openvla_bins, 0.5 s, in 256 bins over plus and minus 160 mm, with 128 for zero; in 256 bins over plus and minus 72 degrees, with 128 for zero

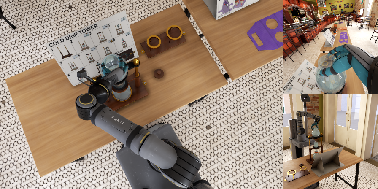R -109 -113 792, -25 -59 77, 96 -27 10, 50, tips 14 9 107, 23 71 107, 2 71 106. Base. Camera 1210, 0 -24 -97

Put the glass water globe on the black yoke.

133 140 113 128 128 128 114 128 129 128 129 127 128 128 127 127 128 128 128
